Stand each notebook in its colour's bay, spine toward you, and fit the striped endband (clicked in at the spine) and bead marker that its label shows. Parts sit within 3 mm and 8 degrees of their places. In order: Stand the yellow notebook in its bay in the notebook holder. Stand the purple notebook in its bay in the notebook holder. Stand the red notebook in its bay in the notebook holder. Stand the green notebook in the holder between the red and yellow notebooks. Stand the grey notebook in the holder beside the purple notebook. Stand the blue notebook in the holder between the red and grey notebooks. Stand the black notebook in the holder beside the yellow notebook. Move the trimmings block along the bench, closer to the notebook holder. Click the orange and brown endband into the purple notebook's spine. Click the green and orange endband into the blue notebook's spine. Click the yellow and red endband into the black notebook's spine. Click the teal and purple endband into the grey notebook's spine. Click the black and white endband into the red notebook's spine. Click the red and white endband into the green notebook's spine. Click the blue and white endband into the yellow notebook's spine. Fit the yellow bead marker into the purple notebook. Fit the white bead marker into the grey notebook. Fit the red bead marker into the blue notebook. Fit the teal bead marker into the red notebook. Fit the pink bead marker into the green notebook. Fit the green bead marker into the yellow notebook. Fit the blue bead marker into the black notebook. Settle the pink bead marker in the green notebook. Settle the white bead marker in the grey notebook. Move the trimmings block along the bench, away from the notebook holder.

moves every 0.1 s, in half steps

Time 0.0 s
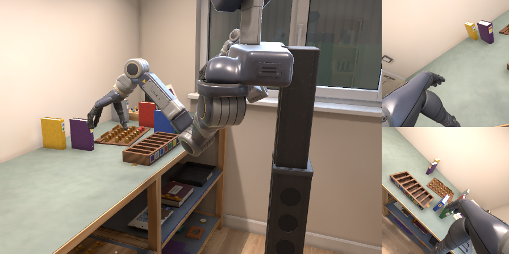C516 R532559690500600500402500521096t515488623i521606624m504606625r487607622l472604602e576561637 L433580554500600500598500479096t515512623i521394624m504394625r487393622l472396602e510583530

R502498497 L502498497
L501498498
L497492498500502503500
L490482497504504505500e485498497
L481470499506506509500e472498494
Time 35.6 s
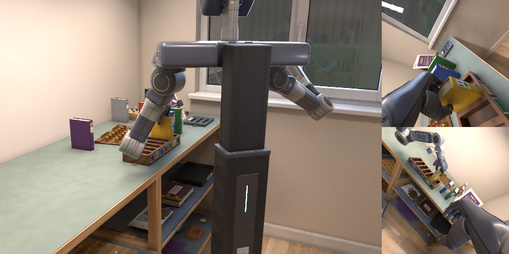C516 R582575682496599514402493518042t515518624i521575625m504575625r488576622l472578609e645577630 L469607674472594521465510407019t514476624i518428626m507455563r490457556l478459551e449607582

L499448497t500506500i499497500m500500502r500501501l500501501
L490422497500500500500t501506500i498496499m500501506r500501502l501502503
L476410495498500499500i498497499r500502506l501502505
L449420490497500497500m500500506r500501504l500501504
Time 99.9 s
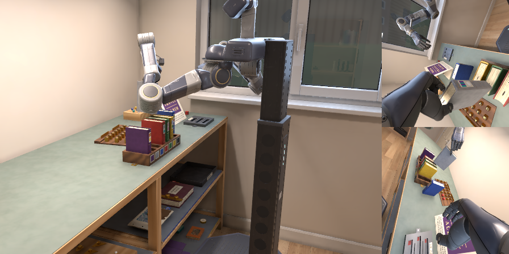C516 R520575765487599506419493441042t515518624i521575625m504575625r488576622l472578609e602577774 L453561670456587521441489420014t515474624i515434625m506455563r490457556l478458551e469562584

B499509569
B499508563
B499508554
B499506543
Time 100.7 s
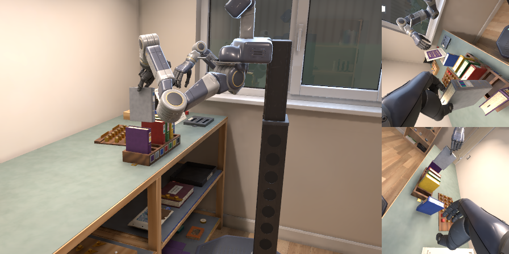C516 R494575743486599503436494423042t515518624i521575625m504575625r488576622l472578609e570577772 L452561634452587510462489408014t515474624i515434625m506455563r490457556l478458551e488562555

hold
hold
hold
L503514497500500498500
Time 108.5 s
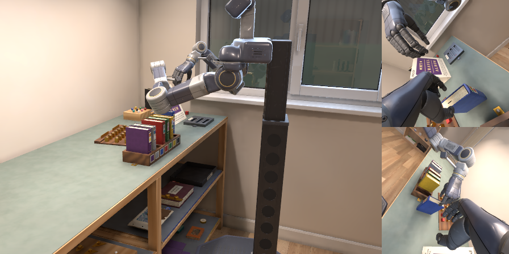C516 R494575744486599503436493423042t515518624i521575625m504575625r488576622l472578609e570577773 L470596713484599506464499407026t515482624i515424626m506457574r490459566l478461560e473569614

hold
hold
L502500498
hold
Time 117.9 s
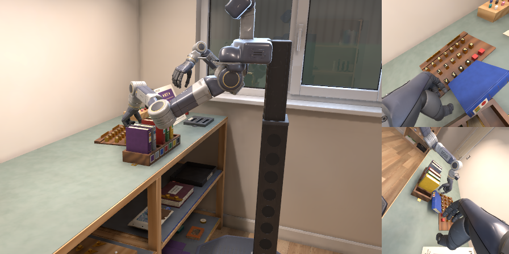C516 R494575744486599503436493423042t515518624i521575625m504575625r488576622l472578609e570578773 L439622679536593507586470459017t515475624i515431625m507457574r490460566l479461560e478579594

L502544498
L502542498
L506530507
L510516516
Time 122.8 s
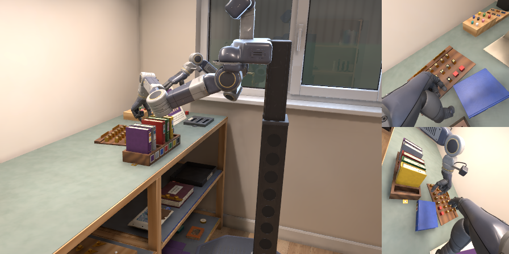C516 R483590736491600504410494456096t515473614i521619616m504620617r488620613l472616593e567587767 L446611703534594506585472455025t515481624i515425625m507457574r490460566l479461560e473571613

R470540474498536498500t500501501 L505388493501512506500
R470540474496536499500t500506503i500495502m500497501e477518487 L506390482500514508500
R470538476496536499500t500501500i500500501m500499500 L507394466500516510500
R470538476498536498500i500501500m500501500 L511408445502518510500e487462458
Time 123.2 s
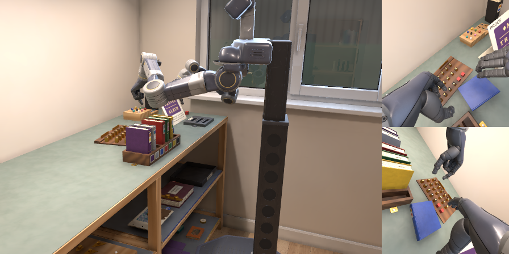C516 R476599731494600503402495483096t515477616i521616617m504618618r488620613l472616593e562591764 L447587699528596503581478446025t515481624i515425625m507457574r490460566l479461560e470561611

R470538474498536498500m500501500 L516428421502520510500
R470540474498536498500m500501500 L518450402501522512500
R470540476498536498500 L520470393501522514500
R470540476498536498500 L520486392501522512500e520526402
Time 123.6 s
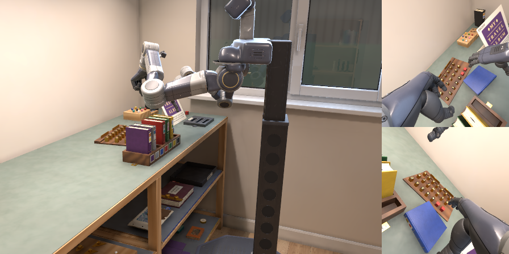C516 R469608726497600502401496510096t515475615i521619616m504619618r488620613l472616593e554596759 L450575680519598500574486434025t515481624i515425625m507457574r490460566l479461560e470560594

R468542476497534497500 L520496390502522512500e530528402
R468542476497534497500 L521500389501522512500e539532404
R468542476498534498500 L521502389501522512500e548536408
R475540481498530500500 L521500389500522510500e556538415
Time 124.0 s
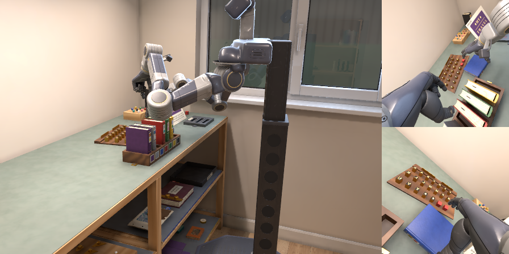C516 R462618720499600501407499536096t515475615i521619616m504619618r488620613l472616593e545599753 L454575656509600499563494422025t515481624i515425625m507457574r490460566l479461560e478567573

R487540488500522500500 L521500389500522510500e565538419
R497530495500512500500 L521500389501522512500
R502514500 L521500389501522512500
L520498392501522512500
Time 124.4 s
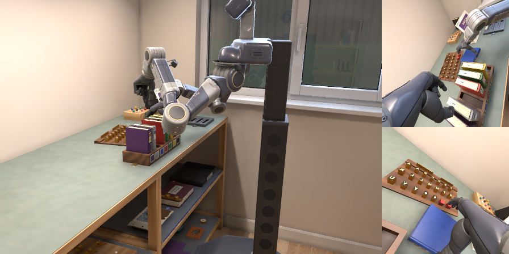C516 R460624719500600500411500546096t515475615i521619616m504619618r488620613l472616593e544601749 L458575631499600500549500413025t515481624i515425625m507457574r490460566l479461560e494575556

L520500392501522512500
L520500392500520510500e581518450
L520500393500520510500e583502450
R502498500 L517500406500518510500e572500462
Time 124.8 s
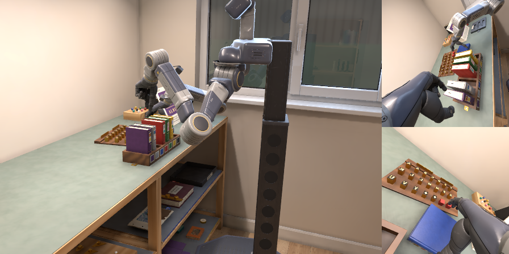C516 R460624719500600500411499546096t515475615i521619616m504619618r488620613l472616593e544601749 L462575607490599502534505406025t515481624i515425625m507457574r490460566l479461560e512580546

L514500430500514508500e555494472
L509500457499508504500e535492480
L505498483e514492489
hold
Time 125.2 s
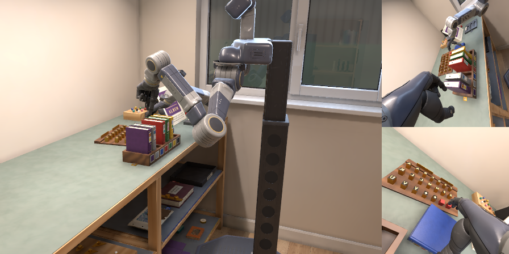C516 R460624719500600500411499545096t515475615i521619616m504619618r488620613l472616593e544601749 L464575597486599503528507404025t515481624i515425625m507457574r490460566l479461560e521579542

hold
hold
hold
hold
L503500503
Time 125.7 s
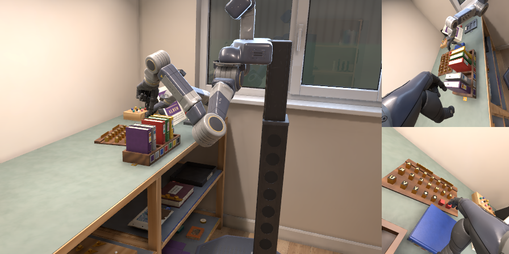C516 R460624719500600500411499545096t515475615i521619616m504619618r488620613l472616593e544601749 L464575597486599503528506404025t515481624i515425625m507457574r490460566l479461560e521579541

hold
hold
hold
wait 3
R503518503
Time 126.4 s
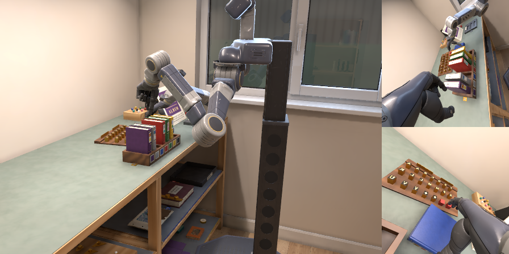C516 R459624719499600500411499545096t515475615i521619616m504619618r488620613l472616593e544601749 L464575597486599503528506404025t515481624i515425625m507457574r490460566l479461560e521579541

R503538503498502498500
R503542503e517510492
R502536502e516506497
R502534502
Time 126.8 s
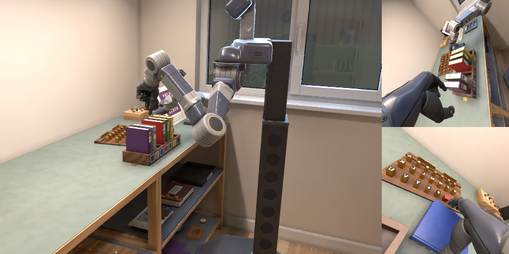C516 R460633719500600499411501546096t515475615i521619616m504619618r488620613l472616593e548604748 L464575597486599503528506404025t515481624i515425625m507457574r490460566l479461560e521579541

R502530502
R502516502
hold
hold
Rt500502502i500495503m500495503r500496503l500496504
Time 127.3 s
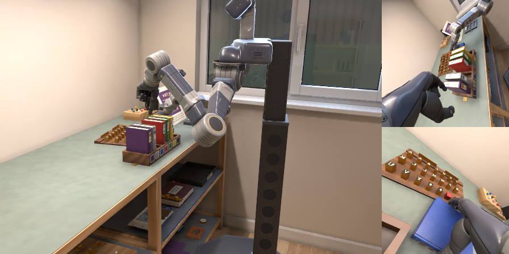C516 R460636719500600499411501546096t515475615i521619616m504619618r488620613l472616593e549605747 L464575597486599503528506404025t515481624i515425625m507457574r490460566l479461560e521579541

Rt500504503r500495503l500495504
Rt500504503i500495504m500495504r500495503
Rt500503502i500496503m500495503r500495503l500495503
R502500500t500502501i500495503m500495503r500496503l500495504
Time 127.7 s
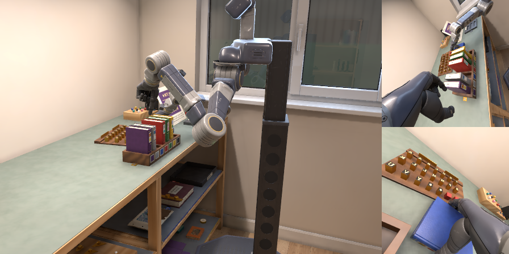C516 R460636719500600499411501546096t515479618i521613620m504613622r488614618l472609598e549605747 L464575597486599503528506404025t515481624i515425625m507457574r490460566l479461560e521579542

Rt500502501i500496502m500494503r500496503l500495504
Rt500503502i500498501m500495503r500496503l500495503
Rm500495502r500495503l501495503
Rt500504502m500495501r500494502
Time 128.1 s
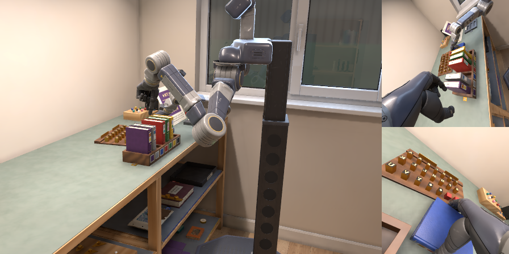C516 R460636719500600499411500546096t515481620i521612621m504606625r488608621l472604602e549605747 L464575597486599503528506404025t515481624i515425625m507457574r490460566l479461560e521579541

Rt500501500m500495500r500493501l500502499
Rm500495500
Rm500495500r500501500
Rt500509503i500494502m500499500r499500500l500499501
Rt500522506i500488504m500497501r500498500
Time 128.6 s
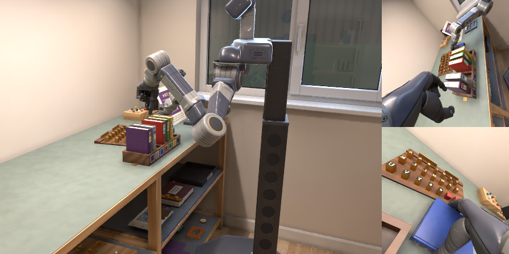C516 R460636719500600499411501546096t515482620i521610622m504603625r487605622l472606601e549605746 L464575597486599503528506404025t515481624i515425625m507457574r490460566l479461560e521579542

Rt500534506i500482505m500493501r500496501l500498501
Rt500535505i500482505m500489501r500495501
Rr500494501
Ri499481505
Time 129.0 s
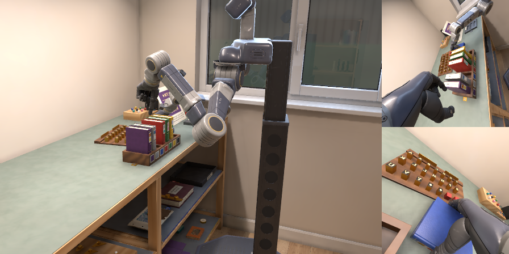C516 R460636719501600499411501546096t516486622i521610622m504603625r487604621l472605602e549605747 L464575597486599503528506404025t515481624i515425625m507457574r490460566l479461560e521579542

hold
Rt498532504m501488501
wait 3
R502500500t497532503i500480505r501493502
R502494500
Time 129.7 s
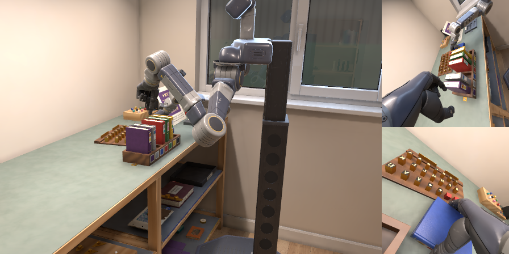C516 R460636719501600499411502546096t517485622i520610621m504604626r487605621l472605602e549604747 L464575597486599503528506404025t515481624i515425625m507457574r490460566l479461560e521579542

R502486500
R502480502t495530503m501486501
R502482502
R502488500
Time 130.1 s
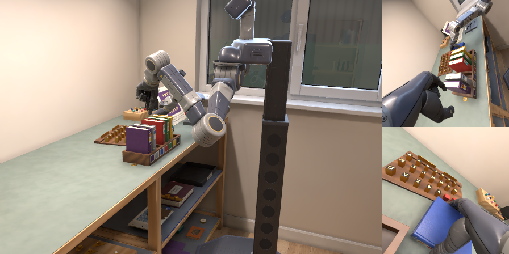C516 R460633719501600499411501546096t517486622i520610621m504605626r487606621l472605602e548604747 L463575597486599503528506404025t515481624i515425625m507457574r490460566l479461560e521579541

R502494500
Rt494529503i501480506
R502496502
R502490502e497490505 L502492502e498494500
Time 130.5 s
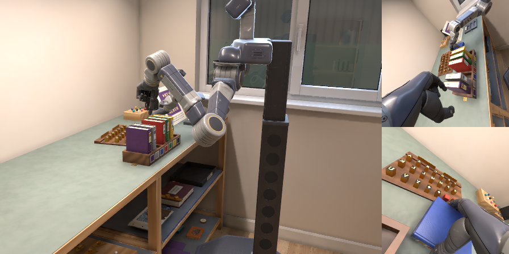C516 R460633719500600499411501546096t516486622i521611621m504605626r487606621l472605601e548604747 L464575597486599503528506404025t515481624i515425625m507457574r490460566l479461560e521579541

R502478502e497478505 L504480501e498482500
R502466502t493529503r501491502l501499501e498468500 L504468501e500470500
R502456500e496460501 L504458499e498460500
R504448499e493454504 L502450500e494452499
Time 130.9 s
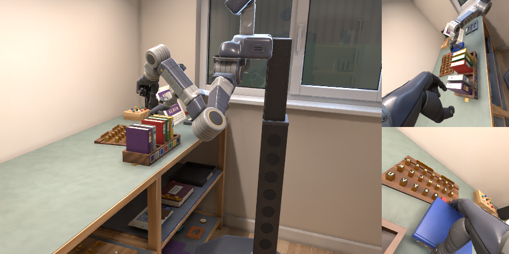C516 R460626719500600499411501546096t514486622i522611621m504605626r488606621l472606601e548598748 L464569597486599503528506404025t515481624i515425625m507457574r490460566l479461560e521573541

R502446500t495529503l500496502e493454504 L502448502e493450497
R502452502e496456501 L502454502e496456499
R502456502e498458500 L502458500e498460500
R502456502t496528503l500499501e498458500 L502458500e498460500
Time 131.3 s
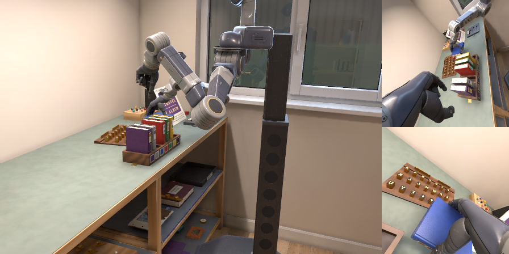C516 R460616719500600499411501546096t514486622i522611621m504605626r488606621l472605602e547588748 L463558597486599502528506404025t515481624i515425625m507457574r490460566l479461560e520563541

R502456500e496458501 L504458499e498458500
R502460500e498458500 L504462501e500462500
R502460502t497528503l499497502e498458500 L504462501e500462502
R504456501e498458500 L502456502e498458500
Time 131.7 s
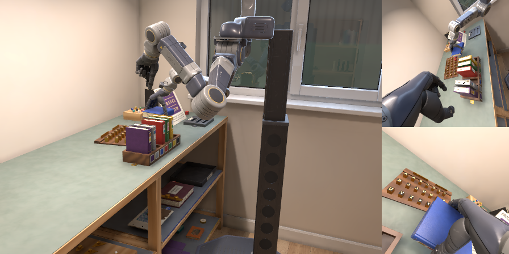C516 R460607719500600499411501546096t514486622i522611621m504605626r488606621l472605602e547579748 L464550597486599503528506404025t515481624i515425625m507457574r490460566l479461560e520554541

R504456501e498458500 L502458500e498458500
R502458502e498458500 L502460500e498460500
R502458502e496458501 L504460501e498460500
R502458500e496458501 L504460501e498460500
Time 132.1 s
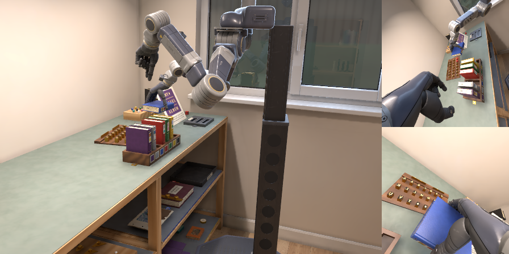C516 R460598719500600499411501546096t515486622i521611621m504605626r488606621l472604602e547570748 L464540597486599503528506404025t515481624i515425625m507457574r490460566l479461560e520545541

R502460500e498460500 L504462501e500462502
R502470502e502462498 L502472500e505470503
R504482501t497527503i499479505r500490502l500497502e503476497 L502484500e503482503
Re500492500
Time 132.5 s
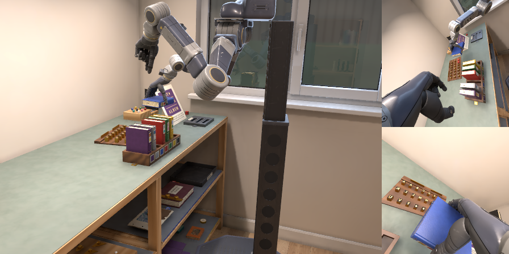C516 R460592719500600499411501546096t515486622i521611621m504605626r488606621l472604602e548563747 L463535597486599503528506404025t515481624i515425625m507457574r490460566l479461560e521539542

hold
hold
hold
L504498501
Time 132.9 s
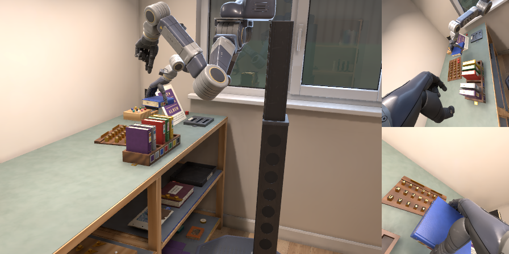C516 R460592719500600499411501546096t516486622i521609621m504605626r487605621l472604603e548563747 L463535597486599503528506404025t515481624i515425625m507457574r490460566l479461560e521539542

R504482499
R504460499498500500500t495526503r501490502
R504446501489498504500
R505446503477496509500
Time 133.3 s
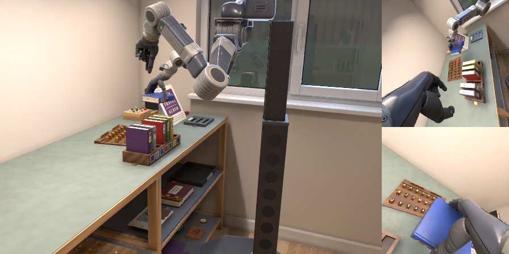C516 R460586719499600495411501546096t516485622i521609622m504604626r487605621l472604603e547562748 L463535597486599503528506404025t515481624i515425625m507457574r490460566l479461560e521539542

R509452504470496511500e530504506
R509462502468496511500e535508501
R509470502468494513500e539512492
R507476503466494513500e540516487
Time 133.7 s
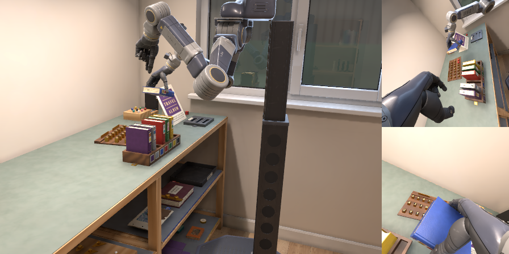C516 R461578718491596472409504542096t516485622i521609622m504604626r487605621l472604603e555564748 L464535597486599503528506404025t515481624i515425625m507457574r490460566l479461560e521539542

R507480503466496511500t494526503i501481505e535516482 L502506510500504500500
R507482503466496511500e532516479 L504520528500506500500
R506484501468496513500e532516477 L504524556500508502500
R507486503468496513500 L504516585498512502500
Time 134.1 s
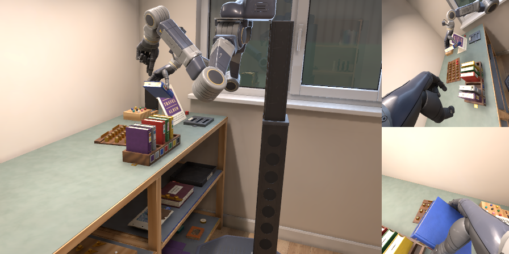C516 R461574718484584448407505537096t515485622i521609622m504604626r487605621l472604603e563568743 L464538603486599503524507403025t515481624i515425625m507457574r490460566l479461560e519541544

R507486503466496511500 L505508603498514500500
R507488503466496511500 L505502609498512502500e434484524
R506490501468494511500 L503500610498512502500e429478529
R508490500468494513500 L504500607498512502500e423478541
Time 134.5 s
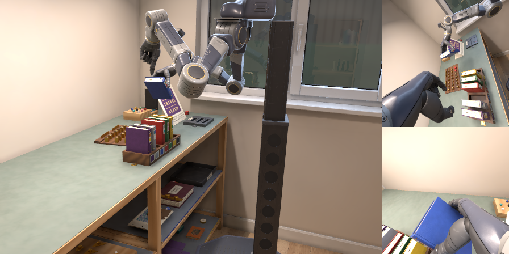C516 R462571717480566428406506532096t515485622i521609622m504604626r487605621l472604603e567571736 L464540627486599502514504401025t515481624i515425625m507457574r490460566l479461560e504538549

R508490500466496513500 L506500607500512502500e424478549
R506492499466496511500 L505500609500512502500e426476555
R505492497466494511500 L505500609500512502500
R506494499466494511500 L505500609500514502500
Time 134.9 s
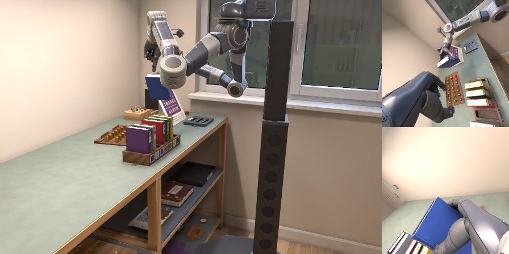C516 R463569716477543413404505527096t514485622i521609622m504604626r487605621l472604603e569574730 L464540651485599503505503400025t515481624i515425625m507457574r490460566l479461560e488532562

R506494499466496511500t496525503r501489503l500498501 L504500607500514502500
R507492496468496513500 L504500607498512502500
R507492496470496513500 L504500607498512502500e451468586
R505494497471496510500r501489503l500499500 L504500605500512502500
